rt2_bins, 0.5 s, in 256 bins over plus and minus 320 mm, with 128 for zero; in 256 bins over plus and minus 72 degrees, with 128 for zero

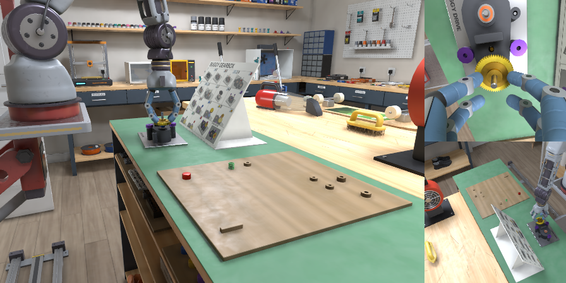R 547 75 94, -1 -4 -100, 98 -19 0, 31, tips 18 -23 146, 18 24 147, -18 23 146, -18 -23 147. Base. Camera 287 -894 289, 40 88 -27, 91 -41 0

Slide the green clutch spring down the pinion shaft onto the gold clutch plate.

0 133 109 145 126 128 128 191 128 128 128 128 128 128 128 128 128 128 128 128 128 128 128
